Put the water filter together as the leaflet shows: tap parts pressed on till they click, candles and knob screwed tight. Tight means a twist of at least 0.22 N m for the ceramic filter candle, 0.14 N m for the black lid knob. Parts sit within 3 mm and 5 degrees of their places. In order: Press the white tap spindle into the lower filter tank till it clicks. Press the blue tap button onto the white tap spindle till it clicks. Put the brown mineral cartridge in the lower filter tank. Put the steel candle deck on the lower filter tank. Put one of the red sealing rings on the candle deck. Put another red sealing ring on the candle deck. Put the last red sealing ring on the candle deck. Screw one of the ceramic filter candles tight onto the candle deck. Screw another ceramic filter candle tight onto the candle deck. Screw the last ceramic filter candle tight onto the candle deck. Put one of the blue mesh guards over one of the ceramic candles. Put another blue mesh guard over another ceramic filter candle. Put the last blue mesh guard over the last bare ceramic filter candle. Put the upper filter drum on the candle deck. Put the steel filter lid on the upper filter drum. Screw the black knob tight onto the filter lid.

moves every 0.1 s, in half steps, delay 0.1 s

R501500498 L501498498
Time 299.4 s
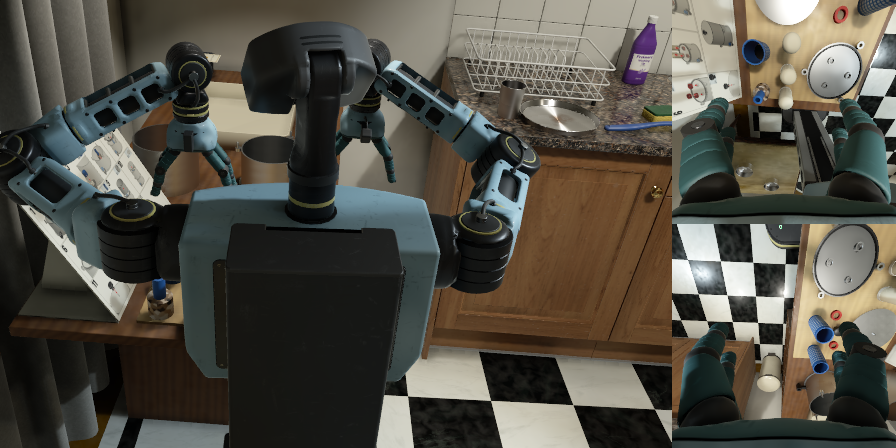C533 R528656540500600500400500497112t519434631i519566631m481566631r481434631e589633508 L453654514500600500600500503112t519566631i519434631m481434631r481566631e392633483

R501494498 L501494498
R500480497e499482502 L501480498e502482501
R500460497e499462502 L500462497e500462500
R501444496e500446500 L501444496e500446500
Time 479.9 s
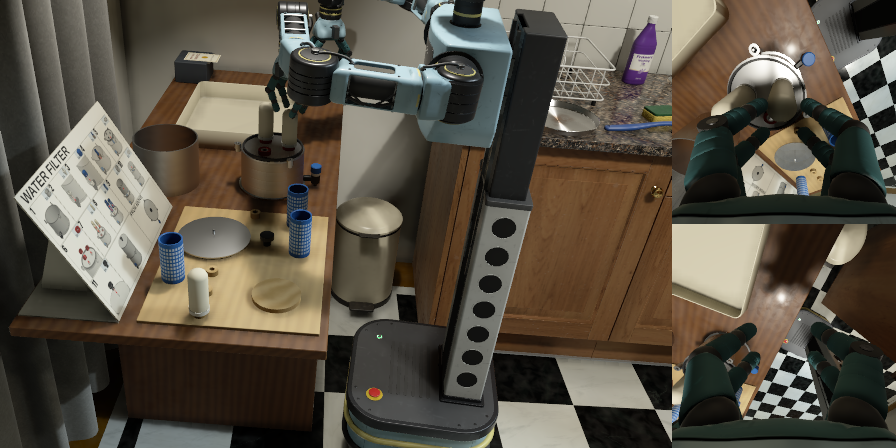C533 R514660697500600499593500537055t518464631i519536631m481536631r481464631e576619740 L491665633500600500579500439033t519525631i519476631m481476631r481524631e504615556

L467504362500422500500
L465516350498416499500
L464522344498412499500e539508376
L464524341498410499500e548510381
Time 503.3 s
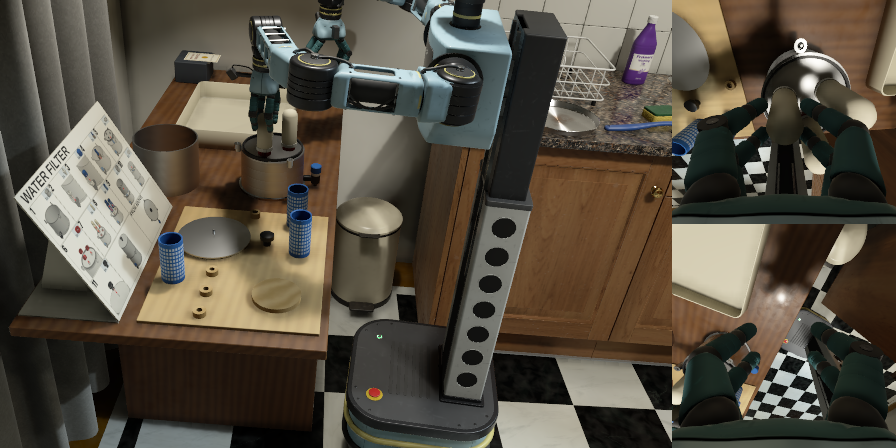C533 R514660697500600499593500537055t518464631i519536631m481536631r481464631e576619740 L477672625500600500503500600033t519524631i519475631m481476631r481524631e504617553

L503498497500346500500
L503498497500346500500
L503500497500346500500
L501500498500346500500
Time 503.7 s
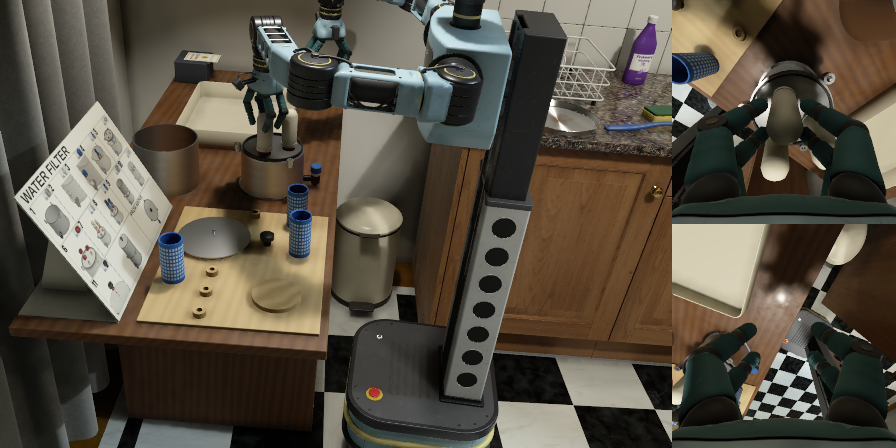C533 R514660697500600499593500537055t518464631i519536631m481536631r481464631e576619740 L477671625500600500425500566033t519524631i519475631m481476631r481524631e504616553

L501500498501348498500
L501498498501348498500
L503498497501346498500
L503500497500354500500t500495500i500506500m500505500r500494500
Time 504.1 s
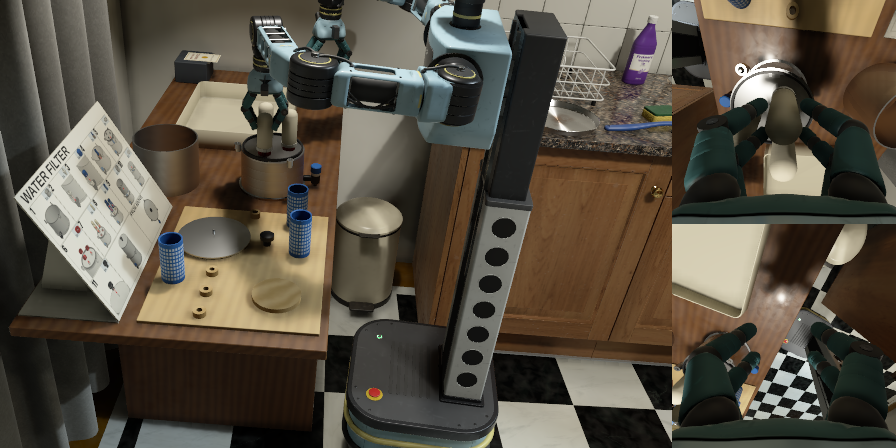C533 R514660697500600499593500537055t518464631i519536631m481536631r481464631e576619740 L477671625500600500400500496033t519524631i519475631m481476631r481524631e504616553

L503500497500394500500
Li500506500m500505500r500494500
Lt500496500i500506500m500505500r500494500
Lt500496500i500506500m500506500r500494500
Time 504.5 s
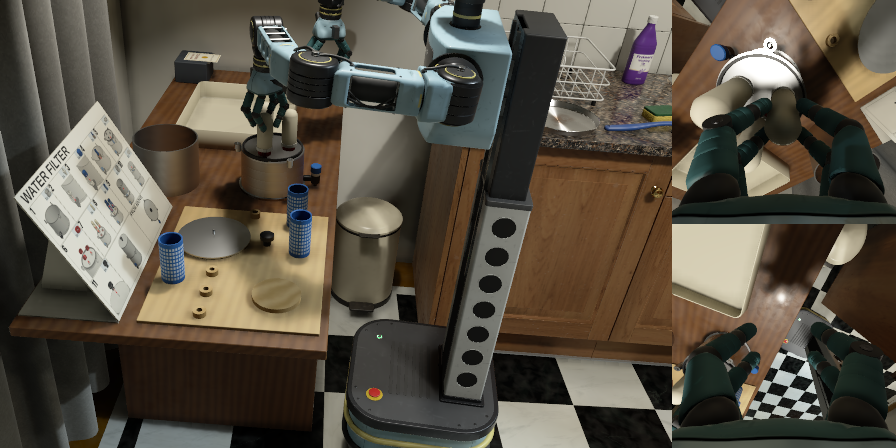C533 R514660697500600499593500537055t518464631i519536631m481536631r481464631e576619740 L477672625499600500431500428023t519520631i519481631m481480631r481519631e504616553

Lt500496501i500503500m500501500r500499500
Lt500496500i500500499
Lt500498499i500506498m500506498r500493498
Lt500495498i500512496m500513496r500487496
Lt500494497i500515495m500516495r500485495
Lm500514495
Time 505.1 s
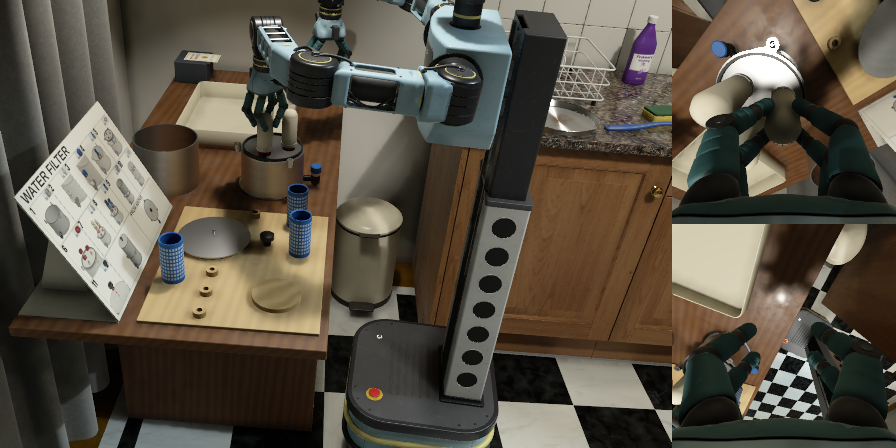C533 R514660697500600499593500537055t518464631i519536631m481536631r481464631e576619740 L477672625500600500432500426015t519515631i519484631m481482631r481516632e504616553

hold
hold
L503498497500546500500
L503498497500594500500
L503498497500630500500
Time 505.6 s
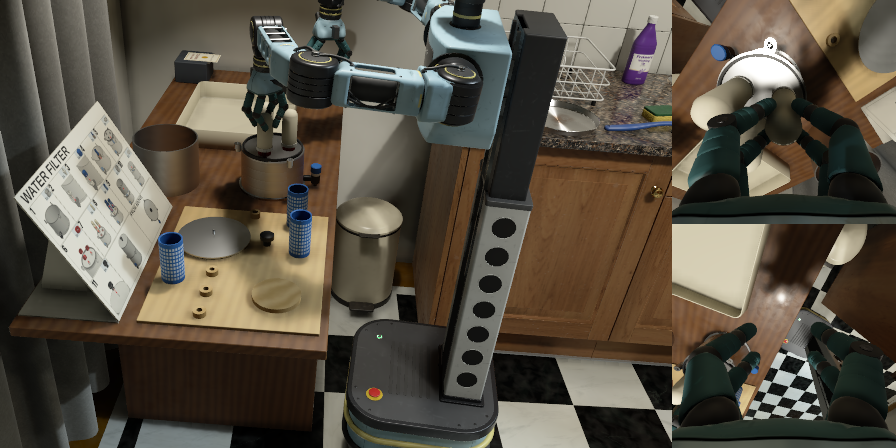C533 R514660697500600499593500537055t518464631i519536631m481536631r481464631e576619740 L477672625500600500424500435014t519515630i519485631m481483631r481516632e504616553

L503498497500642500500t500493498i500514495m500514495r500485494
L503498497500646500500t500492497i500516494m500516494r500483493
L503498497499648502500t500491497i500517493m500517493r500481492
L503498497500648503500
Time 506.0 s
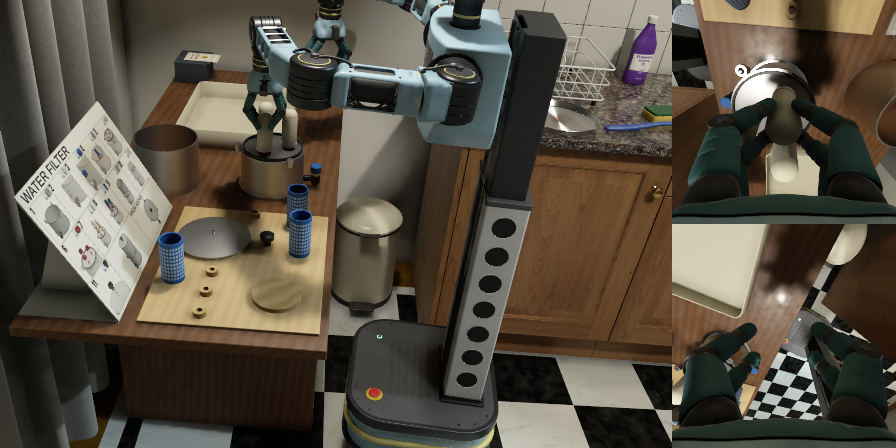C533 R514660697500600499593500537055t518464631i519536631m481536631r481464631e576619740 L477672625500600500400500509014t519515630i519485631m481484631r481516632e504617553

L503498497502648501500
L503498497500648500500r500482492
L503498497500648500500
L503498497499648502500
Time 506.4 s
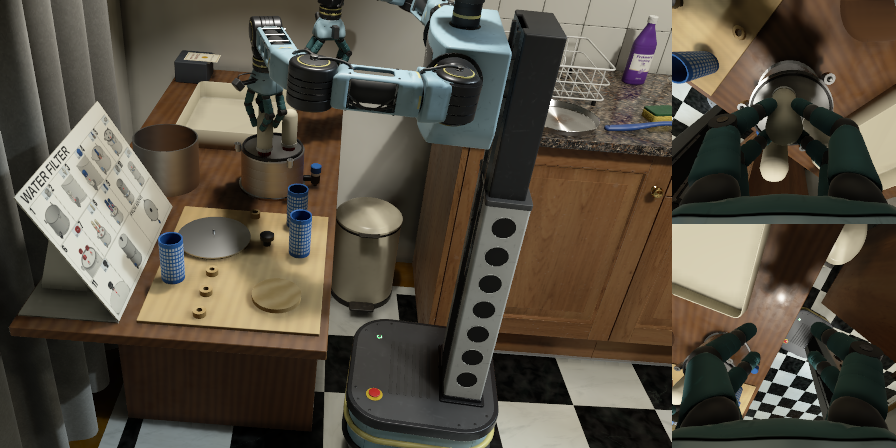C533 R514660697500600499593500537055t518464631i519536631m481536631r481464631e576619740 L477672625500600500441500580013t519515630i519485631m481484631r481516632e504617553

L503498497502648501500
L503498497502650501500
L503498497502648501500
L503498497502648501500
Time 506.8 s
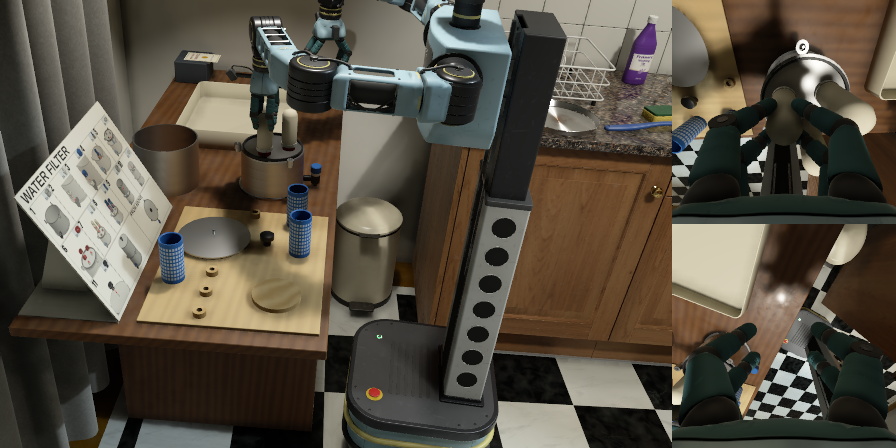C533 R514660697500600499593500537055t518464631i519536631m481536631r481464631e576619740 L477672625500600500521500598013t519515630i519485631m481484631r481516632e504618553

L504498495500648500500
L504498495500648500500e499498504
L504498495500648500500
L504498495502648501500
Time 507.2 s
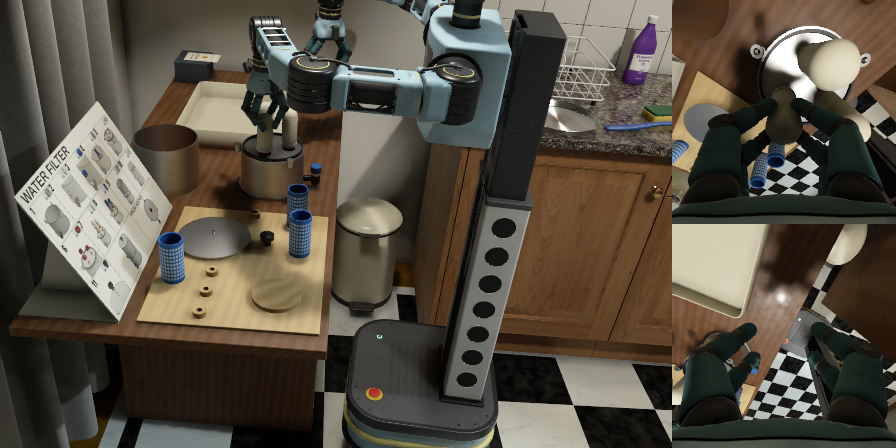C533 R514660697500600499593500537055t518464631i519536631m481536631r481464631e576619740 L477672625500600500587500549013t519515630i519485631m481484631r481516631e504618553

R504498495502500501500 L504498495502648501500
R503498497 L502498494502648501500
L501498496500640500500t499494497i500513495m500512495r500486494
L501498496500602500500t500498500i500504499m500504499r500495499
